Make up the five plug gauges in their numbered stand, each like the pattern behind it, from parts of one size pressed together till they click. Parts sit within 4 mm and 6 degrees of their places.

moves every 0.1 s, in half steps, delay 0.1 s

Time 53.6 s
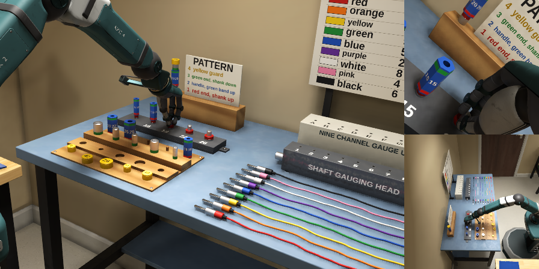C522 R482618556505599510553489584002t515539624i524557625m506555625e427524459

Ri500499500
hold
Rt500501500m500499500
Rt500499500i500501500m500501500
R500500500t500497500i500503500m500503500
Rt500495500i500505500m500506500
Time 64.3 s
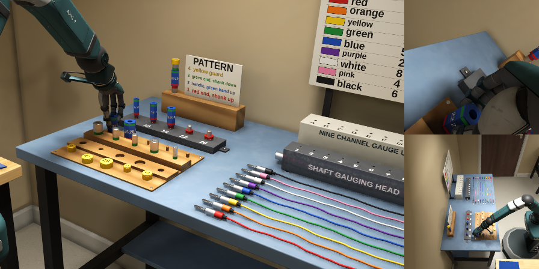C522 R441617551502600501531498595023t515527625i524566626m507565626e411513455

Rt501517496i499490497m499494497
Rt501518496m499493497
R500488500t501516496
R500472500
R511448498500502500500
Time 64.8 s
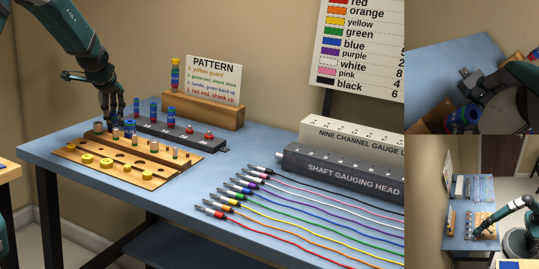C522 R441615551502600501531498595019t515530624i524564625m506564625e411512454

R529428497500504500500
R550428497500508500500
R575444496500514500500t501517495i498491498m500492497
R593460494500516500500t502519494i498490497m500491496
R601474492500516500500t502522493i498489497m500490496
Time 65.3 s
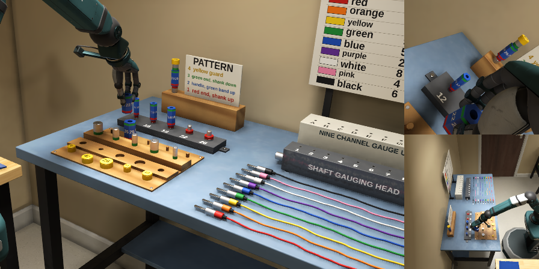C522 R456599550502600501540498592019t515530624i524563625m506564625e414509449

R604482493502518499500
R607486493502518499500
R607488493500516500500
R606494491500516500500
R596512492502514499500
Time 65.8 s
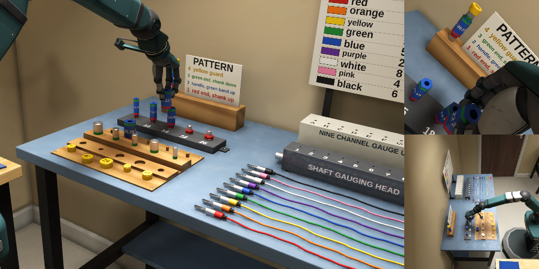C522 R484595549501600501554498584018t515530624i524563625m506564625e425516451

R576536493502510499500
R550546494500506500500
R526542496
R509528498502500499500
R503512497502500499500
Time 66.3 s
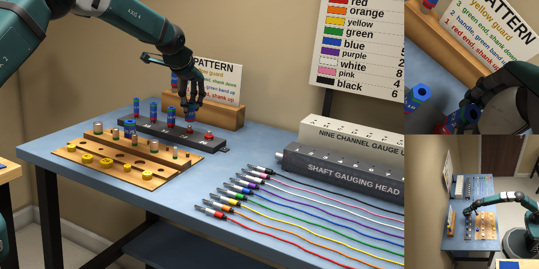C522 R496605548502600501559498581018t515530624i524563626m506564625e431522455

hold
R500500500
hold
R500502500t503526490i497487495m500487494
R497508500498502504500t503527489i497486495
R497512500498504504500
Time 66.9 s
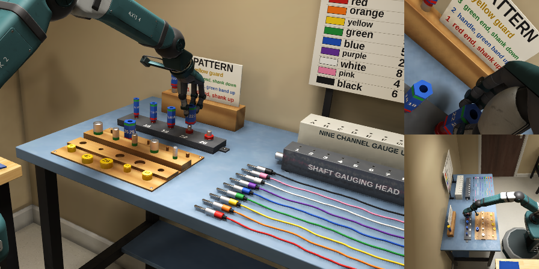C522 R496606548502600501559498581018t515530624i524563625m507564625e432522455

R498512501
R500514500
R500518500500500500500
R500522500
R499520498
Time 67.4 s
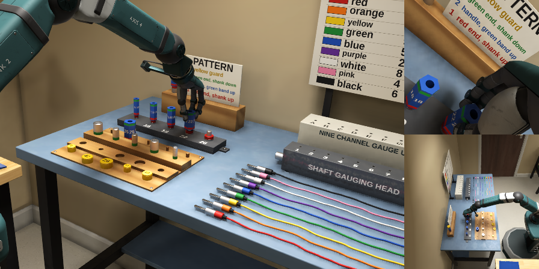C522 R495610548500600501560500580018t515531624i524563625m507564625e432524456

R499520498
R499526498
R500526497
hold
R499524498
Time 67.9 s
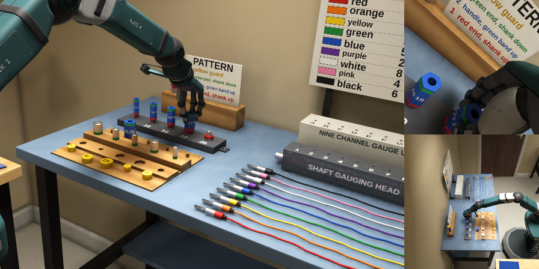C522 R495611548501600502560498580018t515531624i524563625m507564625e433525457

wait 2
R499514498t501514496i499493498m499493498
R499504498t500500501i500499500m500499500
R500502500t500498500i500502500m500502500
Rt500496500i500504500m501504500
Rt500493499i500508500m500507500
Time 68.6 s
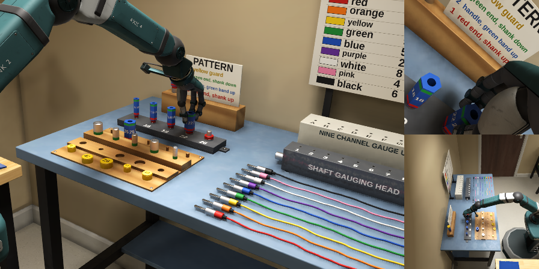C522 R495611548500600501560499580023t515528624i524565625m507567625e433525456

Rt500493500i499509500m500508500
R500498500t500495500i499505500m500504500
R500492500m500501500
R500478500i500499500m500498500
R499462498
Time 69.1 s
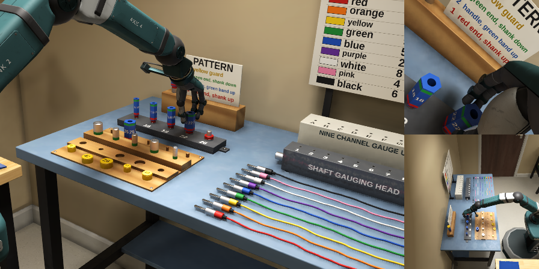C522 R495609548500600501560499580036t515521624i524572625m507573625e432524456

R496438498
R487424498500498500500t500501500
R458440494499494498500
R426466490499490498500
R409494489499486498500
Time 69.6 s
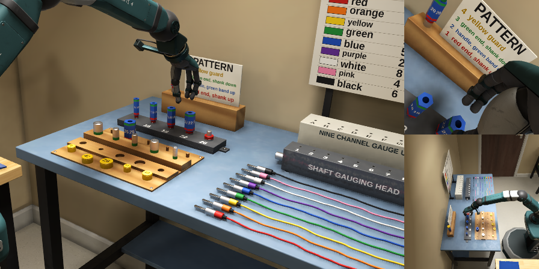C522 R486595546501600501556499583034t515522624i524572625m507571625e425515450

R406514488500486500500
R404526490500486500500
R404530490500486500500
R408540491498486501500
R420550492498488501500
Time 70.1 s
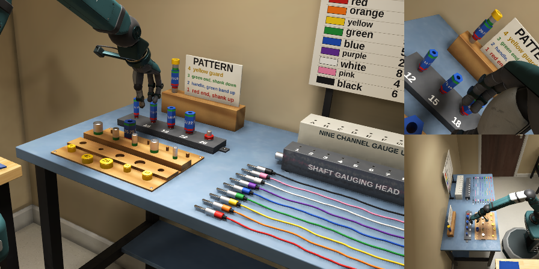C522 R464600543502600501546498589034t515522624i524572625m507571625e417509446

R449562496500492500500
R476568500500496500500
R490558501
R496540501500498500500
R497520500
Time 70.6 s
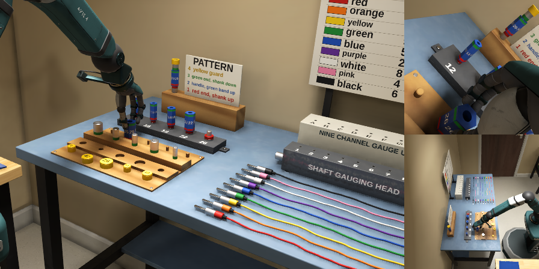C522 R454617542502600501541498591034t515522624i524572625m507571625e415511450

R500506500
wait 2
Rt500504500i500495500m500496500
hold
Ri500495500m500496500
Rt500503500i500501499m500496500
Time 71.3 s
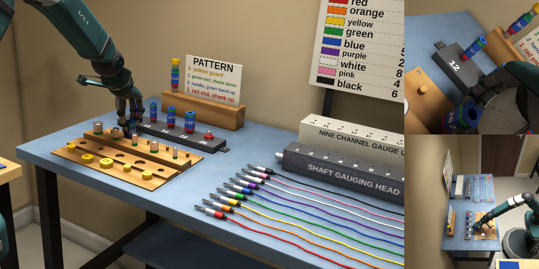C522 R454617543502600501541498591028t515525624i524569626m507568625e415511451

Rt500498500m500495500
Rt500503499i500496499m500499499
Rt501511498i499491499m499496498
Rt501517496i499489498m499493497
R499496498t501514497i499491499
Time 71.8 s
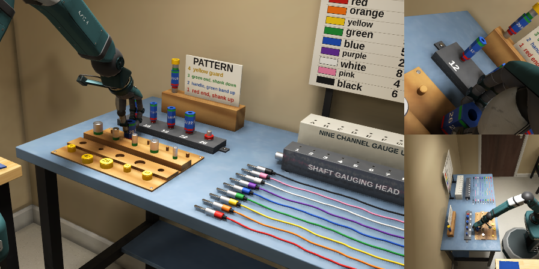C522 R454617543502600501541498591025t515527624i524568625m506567625e415511451

R500482500t501514497i499490498m500492498
R504462499500502500500
R521438497500504500500t501516495i498490497m500492497
R541424496500508500500t502517495
R567434495500512500500t502520494i498490497m500492497
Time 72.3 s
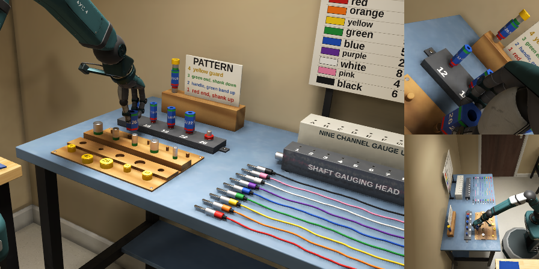C522 R457607542502600501542498591024t515526624i524566625m506566625e415509448

R585454495500514500500t502521494i498489497m500491497
R598468495500516500500
R604476493500516500500
R606480491500516500500
R606484491502516499500
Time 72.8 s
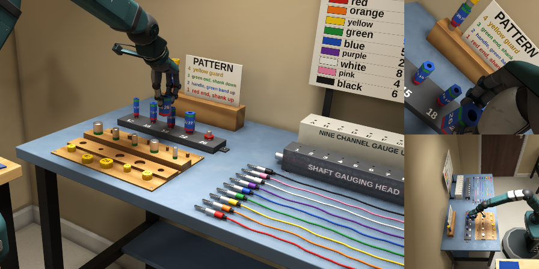C522 R484596541501600500556499583024t515527624i524567625m507565625e424512447

R606490491502514499500
R601498492502514499500
R584522494500512500500
R561546495500508500500
R536548496
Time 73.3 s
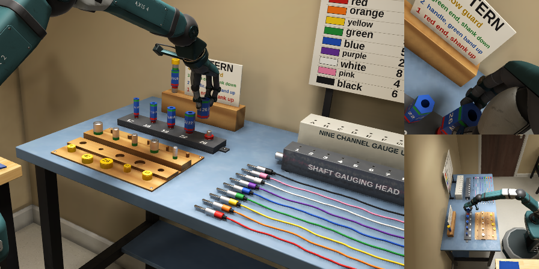C522 R508600539501600500565499576024t515527624i524567625m507565625e435522451

R513536497
R503520497502500499500
hold
hold
hold
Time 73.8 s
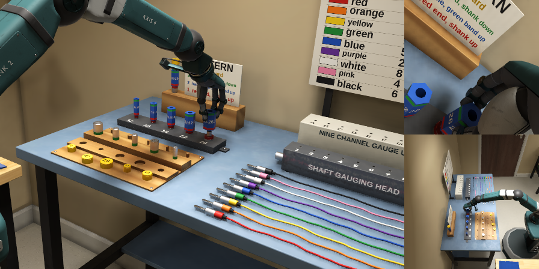C522 R510605539502600501566498575024t515527624i524567625m507565625e437524452

R502504499501502502500t503524492i498487496m499490496
R503508500500504503500t503526491i498486496m499489496
R501512502t503527490i498485495
R500514500m499489495
R500516500t503526491
R500520500m500488495
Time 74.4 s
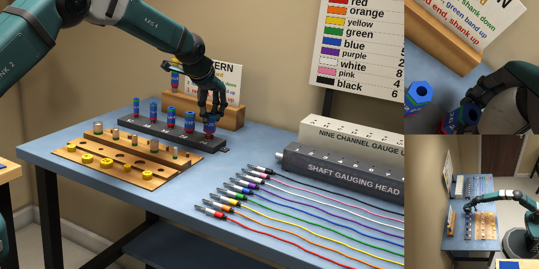C522 R510608539500600501567499574023t515528624i524566625m506566625e438525453

R500520500
R499518498
R499522498
R499526498
hold
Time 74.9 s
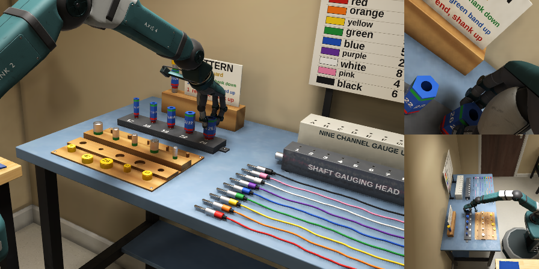C522 R510611539501600502567498574023t515528624i524566625m506565625e438526454

hold
R499512498t502520494i498490497m500491497
R499504498t500507498i499496499m500497499
R500502500t500499500i500501500m500501500
Rt500497500i500503500m500503500
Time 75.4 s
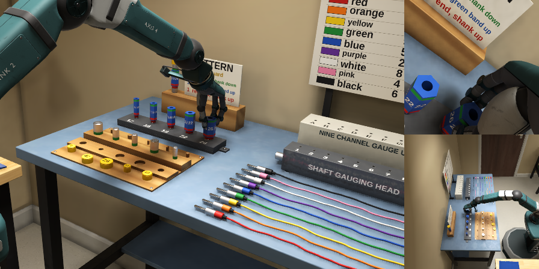C522 R510611539501600501567499574025t515527624i525567625m506567625e438526454

Rt500496500i500504500m500504500
hold
R500498500i500502500
R500492500t500498500
R500476500m500501500
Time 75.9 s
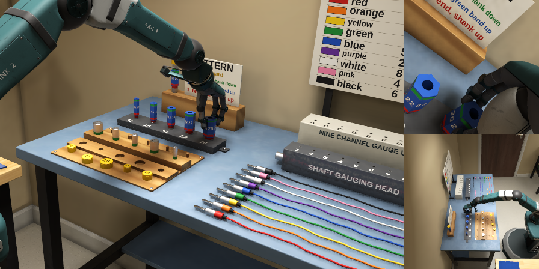C522 R510611539500600501567499574033t515523624i525571625m506571625e438526453

R499458498i499501500
R493432498500500500500
R480420498500498500500
R448440500500492500500
R415474502500488500500
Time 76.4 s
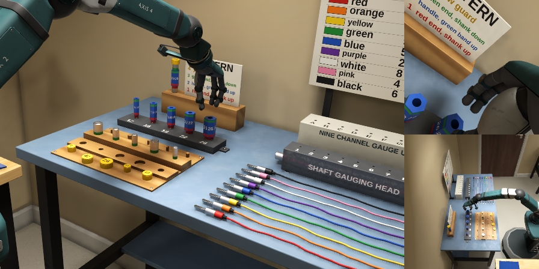C522 R504595539501600501565499576034t515522624i524572625m506571625e432518449

R398500501500486500500
R397516499500486500500
R397524499500484500500
R396526502500484500500
R395526503498484501500
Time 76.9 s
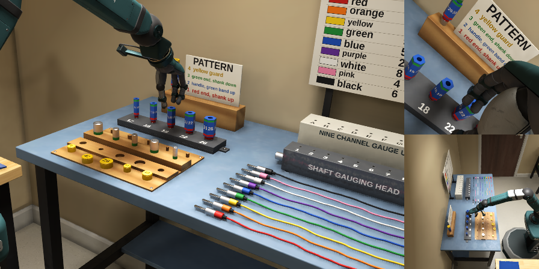C522 R479598539502600502555498584034t515522624i524572625m506571625e422510445

R393526502498482501500
R393526502500482500500
R393526502500482500500
R396526502500482500500
R399530502500482500500
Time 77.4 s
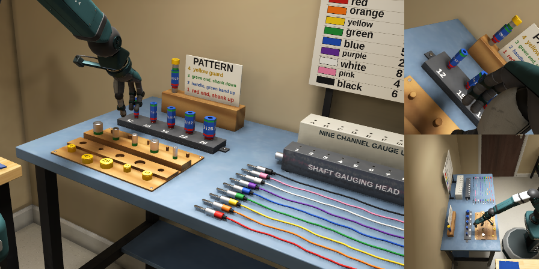C522 R449606539502600502539498592034t515522624i524572625m506571625e410505442

R409538501498484501500
R425546501498486501500
R454544502500492500500
R480536501
R492522499
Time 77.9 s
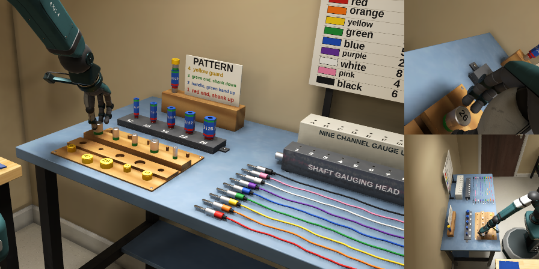C522 R433617539502600502529498596034t515522624i524572625m506571625e407506446

R496506501500500500500
hold
hold
Rt500504500i500496500m500496500
R500500500
Ri500496500m500496500
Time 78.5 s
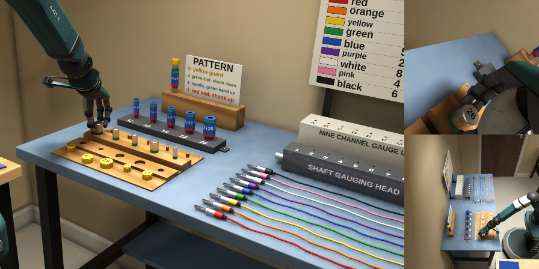C522 R433617539502600502529498596031t515523624i524570625m506570625e407506447

Rt500503500i500496500m500496500
Ri500496500m500496500
Rt500502500i500496500m500496500
Rt500502501i500495500m500495500
Rt500503501i500501500m500501500
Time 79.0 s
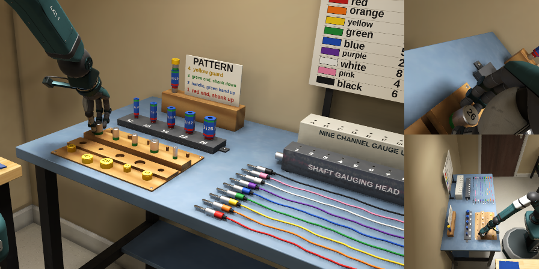C522 R433617539502600502529498596023t515527624i524565625m506565625e407506447

Ri500501500
Rt500503499i500497499m500497499
Rt501510497i499491498m500492498
Rt501517494i498487497m499488496
R500496500t501519494m499489496
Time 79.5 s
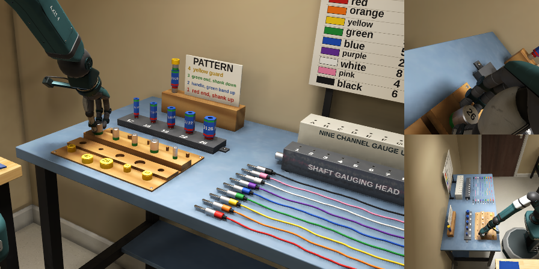C522 R433617539502600502529498596019t516529624i524564625m506563625e407506447

R500480500t501519494i498488497m499489496
R504460499i498488496
R530442498500506500500m500490496
R560436499500512500500t502520493
R585448501500516500500
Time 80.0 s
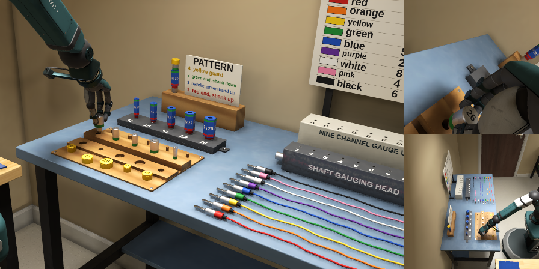C522 R437608539502600502532498595017t515529624i524562625m506562625e407504442

R599466499500518500500
R605476500500518500500
R608478500500518500500
R609478499500518500500
R609480499502518499500
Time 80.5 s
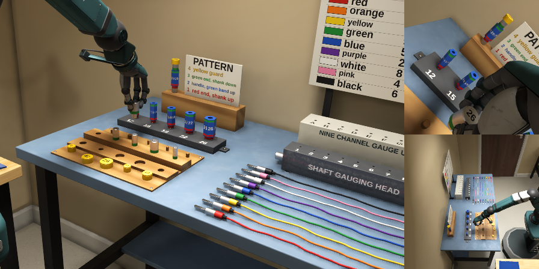C522 R464600539502600501547498588017t515529624i524562625m506562625e416507443

R609480499502516499500
R609480499500516500500
R608480497500516500500
R608480497502514499500
R601488498502512499500
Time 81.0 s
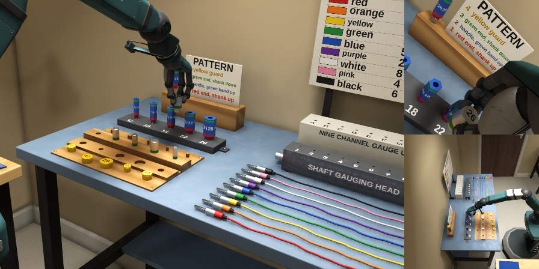C522 R490595539501600501559499581017t515529624i524562625m506562625e425513447

R588498498502510499500
R560510499502508499500
R531520497
R511514498
hold
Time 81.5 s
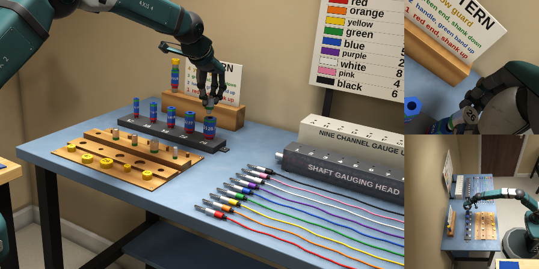C522 R509596539502600501566498575017t515529624i524562625m506562625e435521451

hold
hold
R502504499t502523492i498488496m500489495
R504510499t502526491i498487496m500488495
R503512500t502526490i498487495
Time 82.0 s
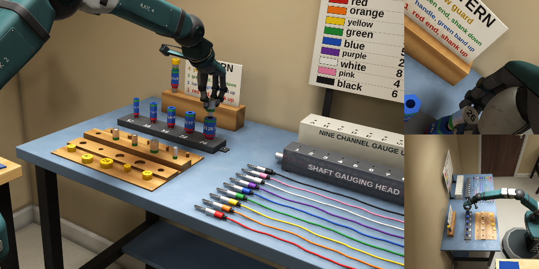C522 R510597539502600501566498575017t515529624i524562625m506562625e436522451

R500512500
R499516498
R499520498
R500524500
R500524500
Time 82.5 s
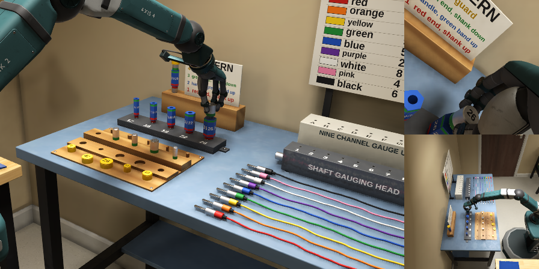C522 R510601539502600502566497575017t515530624i524562625m507562625e436522451

R499526498
R499528498
R499524498
hold
hold
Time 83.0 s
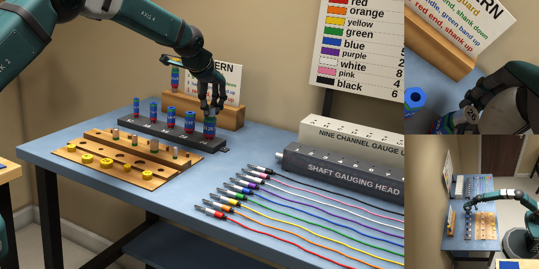C522 R510602539503600502566496575017t515530624i524562625m507562625e436523452

R499512498t502519494i498490497m499490496
R499502498t501507498i499496499m500497499
R500502500t500499500i500501500m500501500
Rt500497500i500503500m500503500
Rt500497500i500503500m500503500
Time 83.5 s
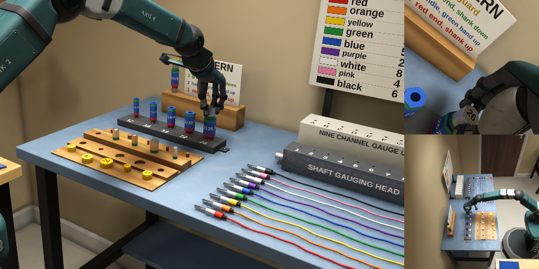C522 R510602539502600501566497575020t515528624i524564625m506563625e436523451

hold
R500498500t500499500i500501500
R500492500
R500478500
R499460498m500502500
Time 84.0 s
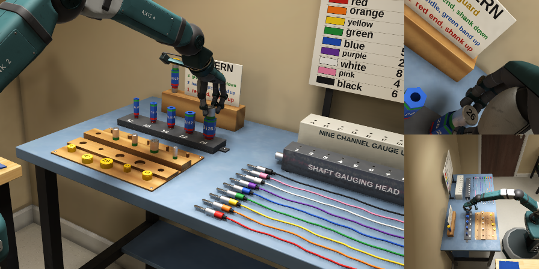C522 R510600539502600501566498575025t515526624i524566625m506566625e436522451

R492436494i500501500
R480426486502498499500
R454456465
R430494449500496500500
R422520443498496501500
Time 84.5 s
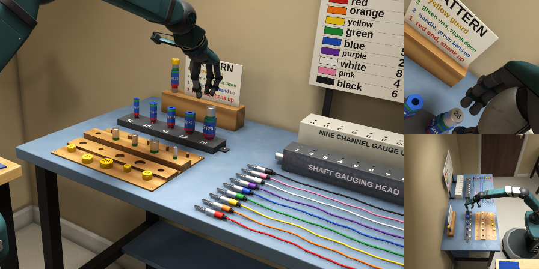C522 R503588534503600502565496576026t515526624i524567625m506568625e430514446

R422534443498496501500
R422540446498494501500
R425542446
R429552448500496500500
R437562457500496500500
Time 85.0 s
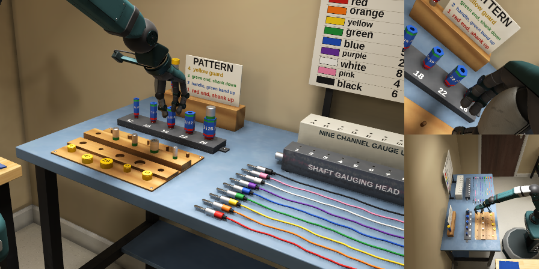C522 R480600517503600502561496579026t515526624i524567625m506568625e416502432

R458570473498496501500
R481574487
R495562497
R498542501
R499522498
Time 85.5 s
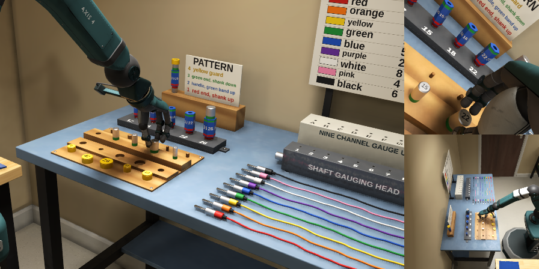C522 R474616513503600502560497580026t515526624i524567625m506568625e419504436

hold
R500500500
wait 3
Rt500504501i500495500m500495500
hold
Ri500495500m500495500
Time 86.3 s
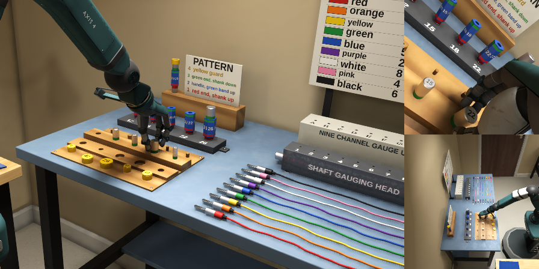C522 R474617513503600502560497580023t515527624i524565625m506566626e419504436

Rt500505500i500495500m500494500
Rt500506500i500495500m500494500
Rt500502499i499499499m500499499
Rt501509497i499496498m500497497
Rt502517494i498493497m499493496
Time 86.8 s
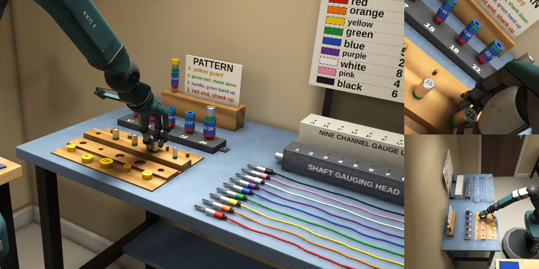C522 R474617513503600502560497580016t515530625i524562626m506562626e419504436

Rt502522493i498490497m499490496
Rt502520493i498490497
R500488500i498489497m500490496
R500470500
R510452515
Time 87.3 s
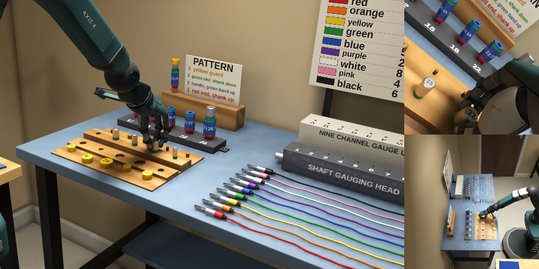C522 R474616513503600502560497580013t515533624i524561625m506561625e418503435

R527440540
R542440564500498500500
R548446577
R549452582
R550456583
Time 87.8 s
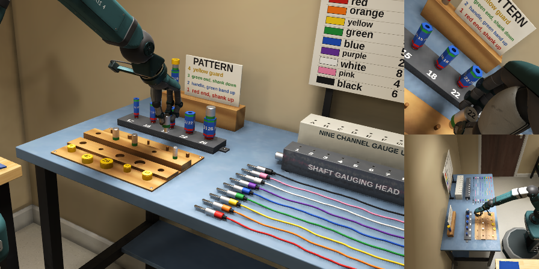C522 R483601527503600502559497580013t515533624i524561626m506561625e422508441

R550462581502498499500
R547470576
R538488560
R521510534
R510518515
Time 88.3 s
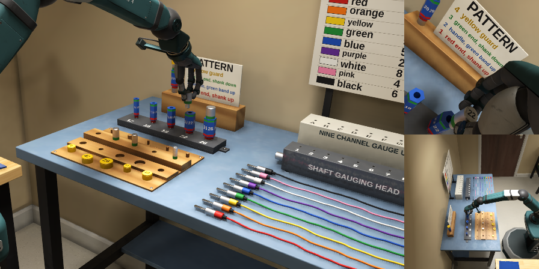C522 R495594546502600501559497581013t515533624i524561626m506561625e429519452

hold
hold
hold
hold
R499506498503504500500t501522491i498488495m499489495
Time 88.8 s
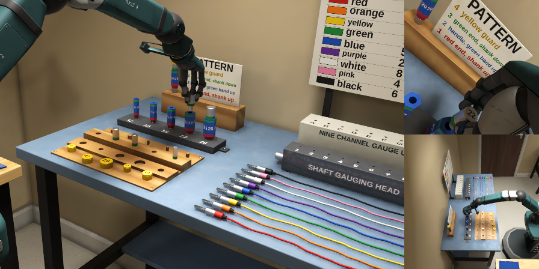C522 R496596548503600502559497581013t515533624i524561626m506561625e430519453

R499512498506506500500t501524490i498487495m499488494
R499514498t501525490m499487494
R500512500t502525490
R500518500
R500520500
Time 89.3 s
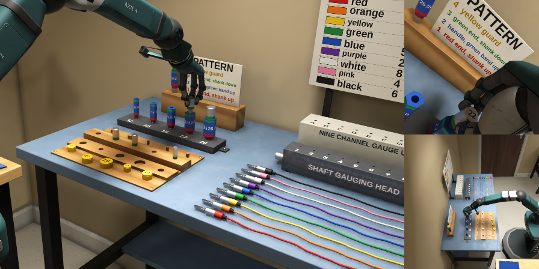C522 R496599548503600505560495579012t514533624i524560625m505561625e430520453

R499524498
R499524498
R499526498498500501500
R500530500
hold
